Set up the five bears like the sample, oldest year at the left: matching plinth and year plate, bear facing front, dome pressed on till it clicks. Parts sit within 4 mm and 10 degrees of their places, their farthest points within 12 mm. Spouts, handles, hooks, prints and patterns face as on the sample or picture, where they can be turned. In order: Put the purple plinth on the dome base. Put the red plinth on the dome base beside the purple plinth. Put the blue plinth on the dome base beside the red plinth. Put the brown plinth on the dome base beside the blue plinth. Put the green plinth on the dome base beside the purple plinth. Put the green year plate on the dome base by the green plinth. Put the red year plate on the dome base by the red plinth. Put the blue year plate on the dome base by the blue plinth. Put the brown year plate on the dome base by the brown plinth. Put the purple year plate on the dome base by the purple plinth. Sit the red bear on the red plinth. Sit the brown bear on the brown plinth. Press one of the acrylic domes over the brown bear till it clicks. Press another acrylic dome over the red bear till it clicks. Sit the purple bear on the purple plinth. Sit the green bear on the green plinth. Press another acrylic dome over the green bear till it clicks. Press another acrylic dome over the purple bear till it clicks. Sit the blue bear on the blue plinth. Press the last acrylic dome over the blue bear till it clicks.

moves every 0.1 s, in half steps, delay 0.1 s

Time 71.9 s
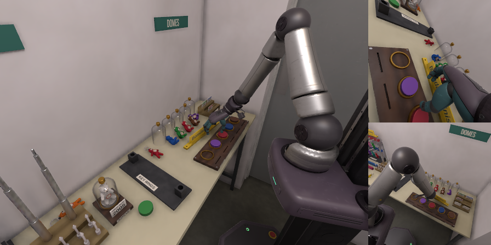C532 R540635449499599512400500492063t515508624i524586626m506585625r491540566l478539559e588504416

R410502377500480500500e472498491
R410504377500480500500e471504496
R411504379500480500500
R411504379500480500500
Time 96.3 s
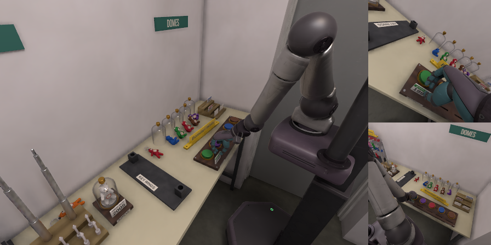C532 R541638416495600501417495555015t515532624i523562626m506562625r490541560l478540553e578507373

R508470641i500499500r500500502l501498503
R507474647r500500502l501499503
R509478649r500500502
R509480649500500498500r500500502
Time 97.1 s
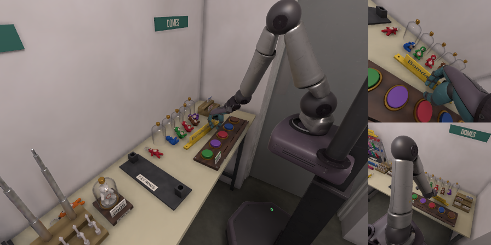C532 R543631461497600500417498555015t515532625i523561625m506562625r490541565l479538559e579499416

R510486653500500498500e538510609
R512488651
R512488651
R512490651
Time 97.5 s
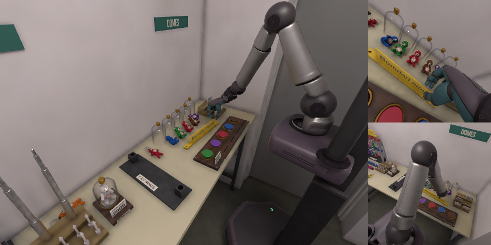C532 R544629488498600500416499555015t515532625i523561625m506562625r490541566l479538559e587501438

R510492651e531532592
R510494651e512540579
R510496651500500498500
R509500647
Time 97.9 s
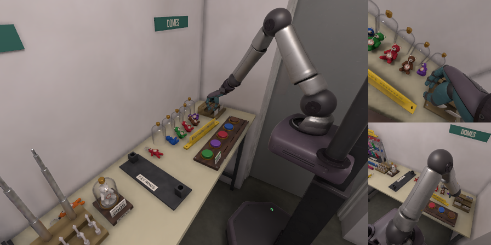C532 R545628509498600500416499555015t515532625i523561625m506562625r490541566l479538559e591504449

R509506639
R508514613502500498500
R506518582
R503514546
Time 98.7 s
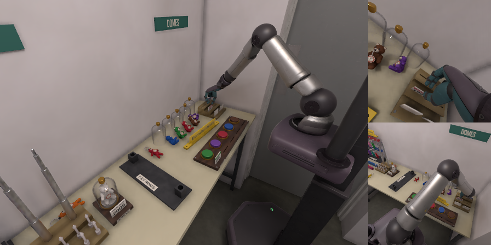C532 R546631535500600500416500555015t515532625i523561625m506562625r490541566l479538559e586518461

hold
R504504497
R505514495500498500500
R507524495
R507528495
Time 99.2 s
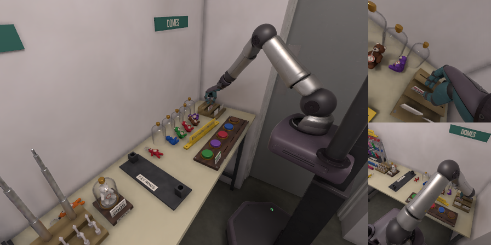C532 R546633535500600500416500555015t515532625i523561625m506562625r490541566l479538559e586519462

R505528497
R504528497
R502522498
hold
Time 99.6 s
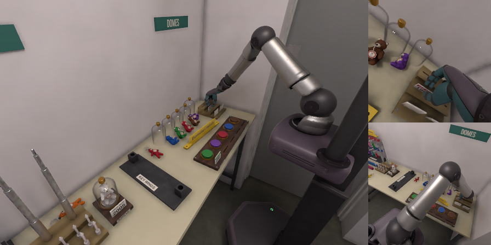C532 R547637535500600500416500554015t515532625i523561625m506562625r490541566l479538559e586520464

R502504500
hold
hold
hold
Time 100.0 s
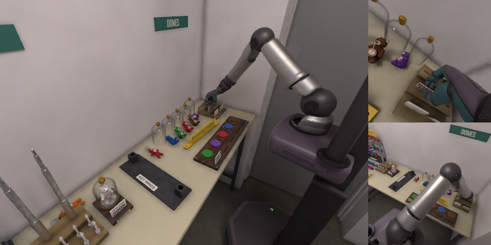C532 R547639535500600500416500554015t515532625i523561625m506562625r490541566l479538559e586522465

hold
hold
R500498498
R499498496
hold
R502498498
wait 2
Rt500507500i500495500m500495500
hold
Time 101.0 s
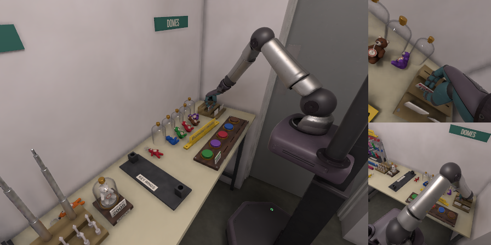C532 R547639534500600500416500554015t515532625i523561625m506562625r490541566l479538559e586521465

Rt500507500i500494500m500495500
Rt500506500i500494500m500495500
Rt500505500i500494500m500495500
Rt500502499i500499499m500495500
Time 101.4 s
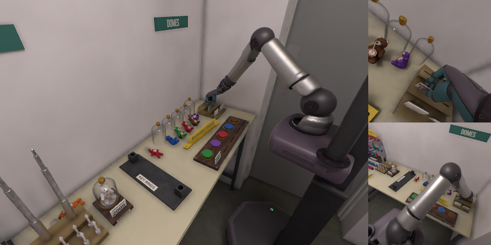C532 R547638534500600500416500554001t515539625i524555626m506556625r490541566l479538559e586521465

Rt501512495i499494497m500496497l500501500
Rt504533484i496485493m499488492r500500498l500501498
Rt508547469i494476488m498480486r500500497l501500497
Rt509549464i493473485m497477484l501500497
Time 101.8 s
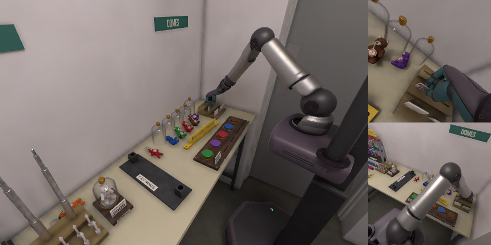C532 R547639534500600500416500554000t515541624i524554625m507554625r490541565l479539559e586521465

R502492498t509548465r500500497l501501498
R502482498r500500497l501501498
R505462493l500500498
R507442484r500500497l500500498
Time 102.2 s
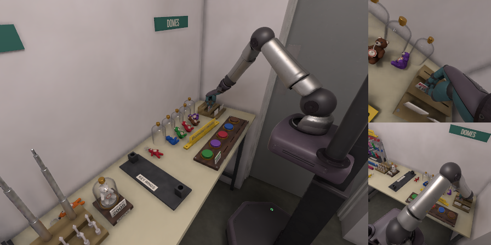C532 R547638534500600500416500554000t515543624i524554626m507554624r490541562l479540555e586521464

R513432461
R522430426r500501497l500501498
R530442394498500498500e535418432
R538460372
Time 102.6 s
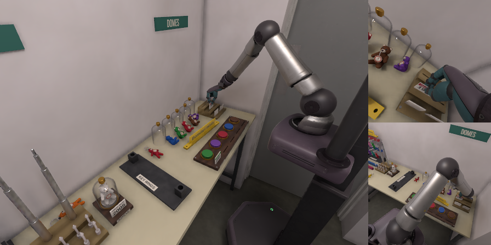C532 R548628530500600500416500554000t515543624i524553626m507554624r490541559l479540553e588513458

R540480362497500496500m497476485r499501498l500501499
R541496357
R542506355497500496500
R542512355
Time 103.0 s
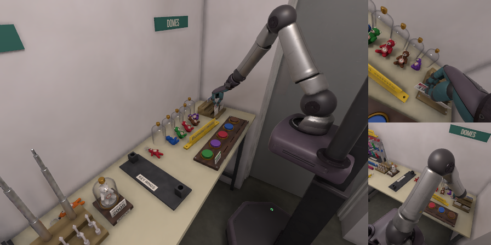C532 R554624509501600499416501555000t515543624i524553626m507554625r490542556l478541551e595501447

R542518355497498496500
R543522357
R543528357497500496500
R541532357497500496500
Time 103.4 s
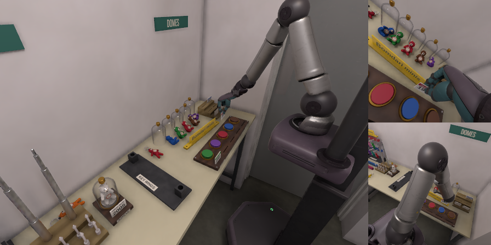C532 R560626486502600498416503554000t515543624i524553626m507554625r490542556l478541551e598495438

R542536361
R540540365499500496500e440512445
R535544391e431524459
R526548427e423538483
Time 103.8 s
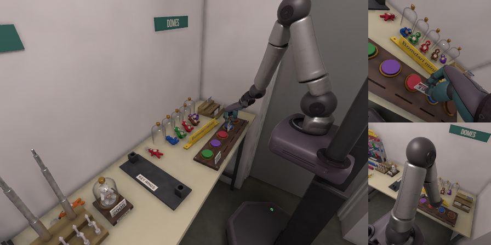C532 R566631464504600497416505554000t515543624i524553626m507554625r490542556l478541551e592494429

R515542464
hold
hold
hold
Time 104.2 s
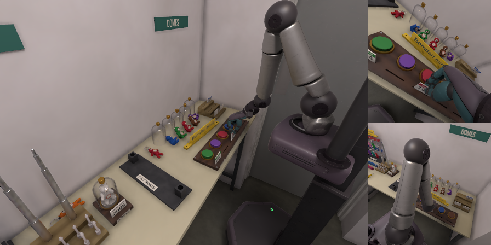C532 R569638454505600498416505554000t515543624i524553626m507554625r490542556l478541551e582500427

hold
hold
R504504499501504506500
R504506497505506513500t509547466i492472484m497476483r500501499
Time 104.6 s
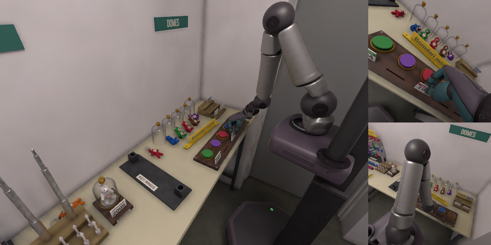C532 R569639454505600497416505554000t515543624i524553626m507554625r490542556l478541551e581500428

R505510497507508517500
R505510497507508517500
R506510499
R504512499
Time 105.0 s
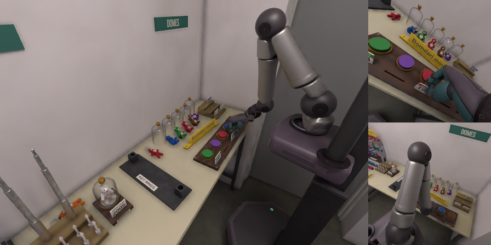C532 R569640454497600501418497557000t515543624i524553625m507554625r490543556l478542551e576504430

R504516499
R502518500
R504514499
hold
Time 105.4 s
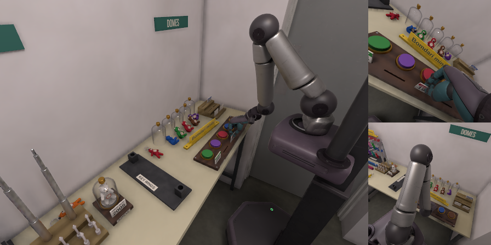C532 R569643454495600501419495558000t515543624i524553626m507554625r490543556l478542551e572509432

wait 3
R502500500
hold
hold
R502500500
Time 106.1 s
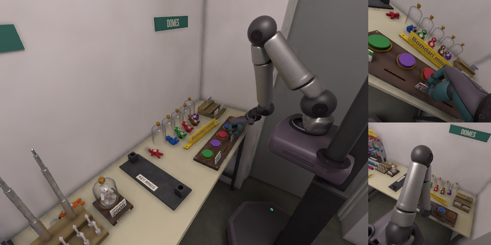C532 R569644454495600501419495558000t515543624i524553626m507554625r490543556l478542551e571510433

hold
hold
Rt504527487i496485493m498487493
R502498500t501500500i500499500m500499500
R502496500t500498500i500502500m501502500
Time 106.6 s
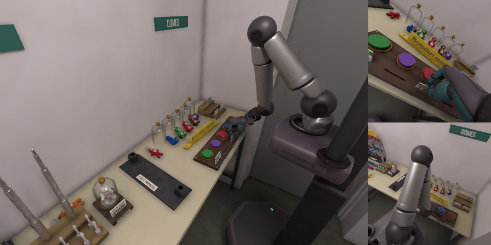C532 R569644454495600501419495558000t515541624i525553626m504554625r490543556l478542551e571510433

R504492499t500497500i500504500m503504500
R504478501t500491499i501509499m501509499r500499502l500499502
R501462506t500490499i499509499m500509500r500497503l500499504
R493450538t500494500i499505500m500504501r500498506l500499503
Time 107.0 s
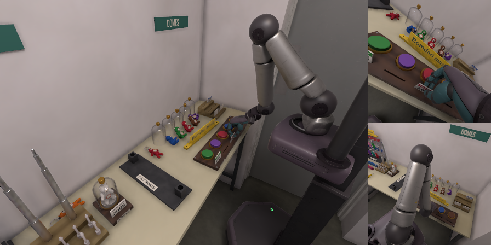C532 R569642454495600501419495558009t515535624i525559625m507561624r490542557l478541552e572509432

R486444574m500499501r500499504l501499505
R479448610500498500500e580452515
R475456631500498498500i500499500r500500502l501499504
R475466642r500500502
